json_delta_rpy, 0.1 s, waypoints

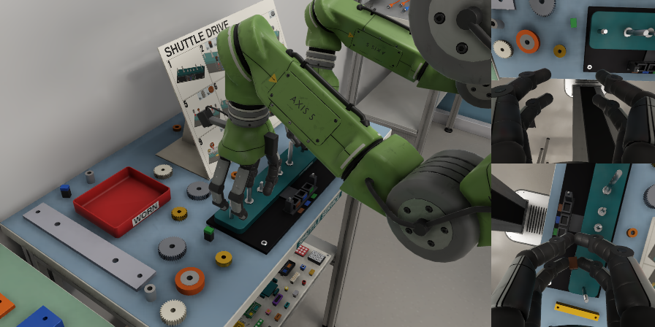R 386 -99 997, -9 38 -92, 97 23 0, 0, tips 18 -5 146, 18 8 146, -18 12 146, -18 -12 146. L 363 146 1028, 0 0 -100, 0 -100 0, 55, tips 18 35 147, 18 -35 146, -18 -35 146, -18 35 146. Base. Camera 35 637 1530, 45 -67 -59, -82 -57 2

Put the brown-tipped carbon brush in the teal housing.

{"right": {"position": {"x": -19.8, "y": 52.3, "z": -15.2}, "rotation": {"roll": 10.9, "pitch": 2.5, "yaw": -9.3}, "thumb": {"thumb_x": 0.0, "thumb_y": 2.4, "thumb_z": -1.1}, "index": {"index_x": 0.0, "index_y": -3.1, "index_z": -1.1}, "middle": {"middle_x": 0.0, "middle_y": -5.8, "middle_z": -2.0}, "ring": {"ring_x": 0.0, "ring_y": 5.6, "ring_z": -2.1}}, "left": {"position": {"x": 0.8, "y": -0.8, "z": 0.3}, "rotation": {"roll": 0.0, "pitch": 0.2, "yaw": 0.3}, "grip": 0.44, "thumb": {"thumb_x": 0.0, "thumb_y": 0.2, "thumb_z": 0.0}, "index": {"index_x": 0.0, "index_y": -0.3, "index_z": 0.0}, "middle": {"middle_x": 0.0, "middle_y": -0.3, "middle_z": 0.0}, "ring": {"ring_x": 0.0, "ring_y": 0.4, "ring_z": 0.0}}, "base": {"forward": -0.4, "left": 0.1, "turn_left": 0.0}}
